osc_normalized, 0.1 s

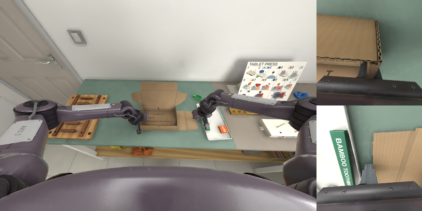R 495 -287 14, 18 -5 -98, -6 100 -7, 0. L 506 116 25, 51 0 -86, 1 100 1, 9. Base. Head 0 54. Camera 124 -3 694, 58 0 -81, 0 -100 0

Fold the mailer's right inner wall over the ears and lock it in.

[-0.004, 0.006, 0.016, 0.014, -0.081, -0.026, 1.00, 0.000, 0.000, 0.000, 0.000, 0.000, 0.000, 1.00, 0.000, 0.000, 0.000, 0.000, 0.000]
